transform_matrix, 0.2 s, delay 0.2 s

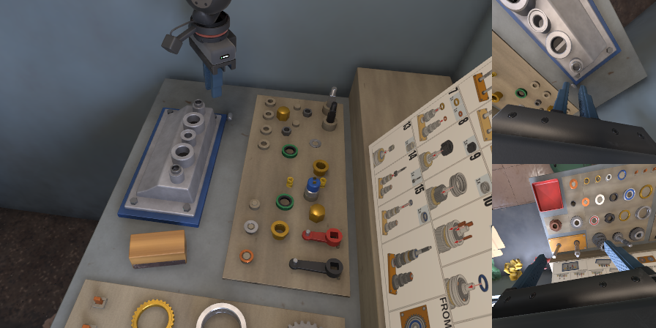R 633 -105 401, 0 0 -100, 0 100 0, 110. L 616 739 107, 0 0 -100, -53 85 0, 19. Base. Camera 710 112 601, -2 65 -76, 100 6 2
right matrix: -1.000 0.001 -0.002 0.633 0.001 1.000 -0.003 -0.105 0.002 -0.003 -1.000 0.401; gripper: 0.110
left matrix: -0.850 -0.528 -0.004 0.616 -0.528 0.850 0.001 0.739 0.003 0.003 -1.000 0.107; gripper: 0.019
base: 0.000 0.000 0.000

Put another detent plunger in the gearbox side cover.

right matrix: -1.000 0.001 -0.001 0.633 0.001 1.000 -0.001 -0.105 0.001 -0.001 -1.000 0.401
left matrix: -0.717 -0.698 -0.006 0.609 -0.698 0.717 -0.001 0.745 0.005 0.003 -1.000 0.107
